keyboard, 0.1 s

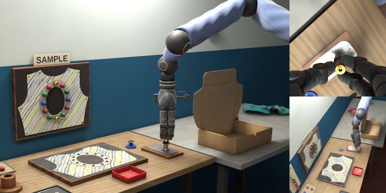R 90 445 1557, 0 100 0, 2 0 -100, 5, tips 0 -15 176, 15 15 178, -15 11 177. Camera 526, 0 19 98, 100 -2 0

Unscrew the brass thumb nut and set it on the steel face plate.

> s1 q11 x5
